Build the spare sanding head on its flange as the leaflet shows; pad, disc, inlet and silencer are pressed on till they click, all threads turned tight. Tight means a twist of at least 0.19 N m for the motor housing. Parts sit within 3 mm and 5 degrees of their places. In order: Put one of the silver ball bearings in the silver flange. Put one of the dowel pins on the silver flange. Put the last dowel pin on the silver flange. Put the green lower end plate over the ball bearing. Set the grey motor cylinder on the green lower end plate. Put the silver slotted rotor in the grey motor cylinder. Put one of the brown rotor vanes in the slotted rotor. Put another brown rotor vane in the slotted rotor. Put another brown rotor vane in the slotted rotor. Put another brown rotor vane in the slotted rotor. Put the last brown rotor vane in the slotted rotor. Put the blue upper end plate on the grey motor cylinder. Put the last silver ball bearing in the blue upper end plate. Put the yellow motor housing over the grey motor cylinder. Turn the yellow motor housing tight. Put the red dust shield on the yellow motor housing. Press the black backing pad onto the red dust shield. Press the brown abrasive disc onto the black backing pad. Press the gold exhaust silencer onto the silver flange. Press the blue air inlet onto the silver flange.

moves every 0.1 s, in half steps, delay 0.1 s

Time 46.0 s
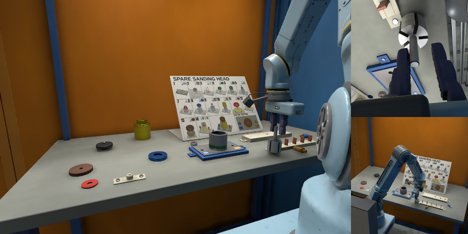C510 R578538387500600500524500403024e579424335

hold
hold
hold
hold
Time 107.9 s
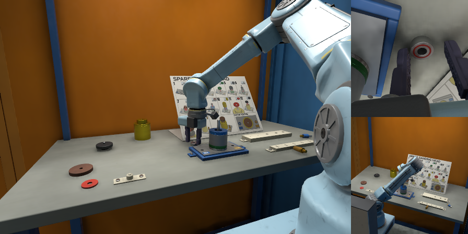C510 R519554406501600500425500566038e579458373

R498500501
R498500501500500500462
hold
R500500500
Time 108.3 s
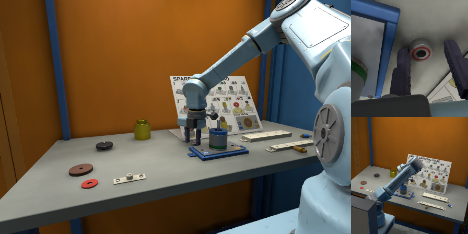C510 R519554406501600500425500566038e579458374

hold
hold
hold
hold
hold
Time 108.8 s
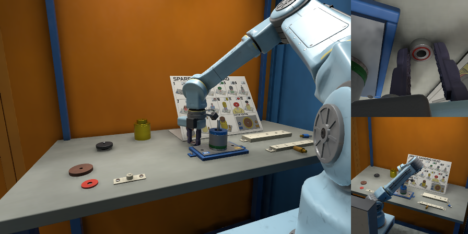C510 R519554406501600500425500566025e579458374

hold
hold
hold
hold
R502474499
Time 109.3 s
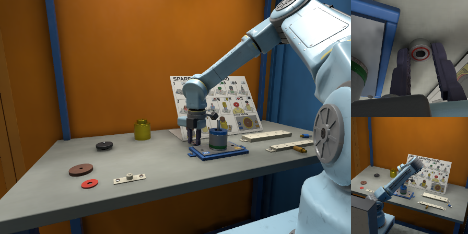C510 R519554406501600500425500566024e579458374

R502448496
R508430490e516460466
R515424483500504500500e522456457
R529426467500514500500
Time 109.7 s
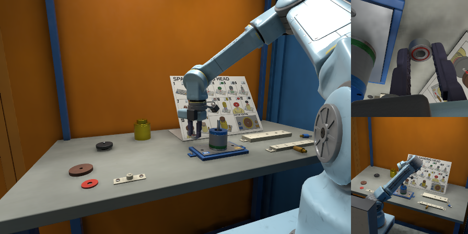C510 R519545405501600501424500566024e580452369

R539426453500522500500
R544428455498526501500
R546430461498528501500
R547450465500526500500e526460433
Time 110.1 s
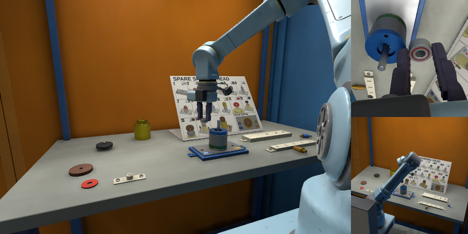C510 R527528397500600501435499576024e586439354

R544472469500520500500
R529504482497512499500
R512526492
R503524501500500500500
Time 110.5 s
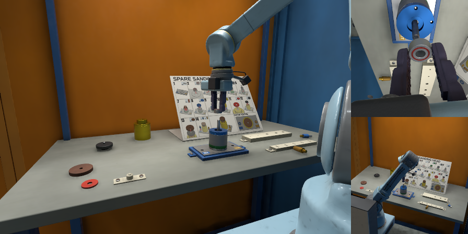C510 R536522390501600501447500585024e591433343

hold
hold
hold
hold
